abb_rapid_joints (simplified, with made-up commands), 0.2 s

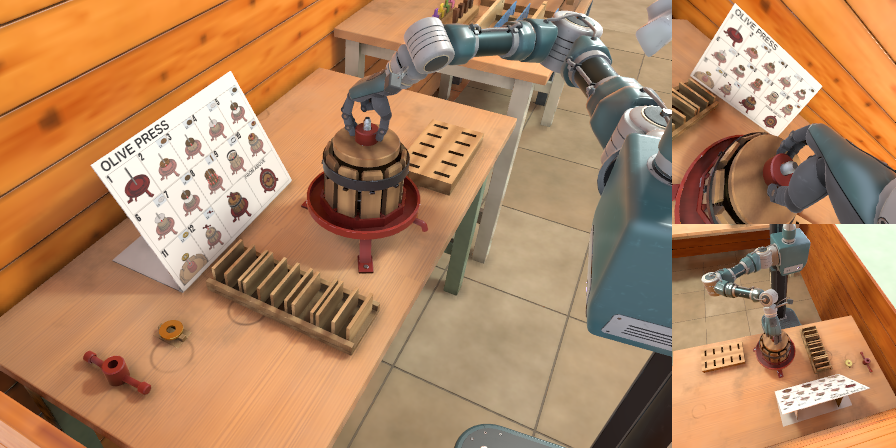R joints 96 70 -85 118 64 -79 57, 526 -267 253, 0 -3 -100, 99 -14 0, 40, tips 16 18 124, 25 72 125, 6 74 126, -10 43 56, -22 42 51. Torso joints 629. Base. Camera 253 630 838, 26 -70 -67, -93 -36 1
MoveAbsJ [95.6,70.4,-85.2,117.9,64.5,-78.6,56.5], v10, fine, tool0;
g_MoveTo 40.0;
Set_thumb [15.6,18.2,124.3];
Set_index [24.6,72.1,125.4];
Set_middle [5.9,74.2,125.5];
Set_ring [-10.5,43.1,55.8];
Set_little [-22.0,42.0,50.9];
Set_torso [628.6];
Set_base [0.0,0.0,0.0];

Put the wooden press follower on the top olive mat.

MoveAbsJ [93.4,70.9,-87.0,118.7,61.6,-75.9,58.2], v150, fine, tool0;
g_MoveTo 25.4;
Set_thumb [17.2,42.0,118.4];
Set_index [22.7,59.6,122.5];
Set_middle [6.4,61.3,121.7];
Set_ring [-10.7,43.4,55.6];
Set_little [-21.6,41.9,50.8];
Set_base [0.0,-0.1,0.0];
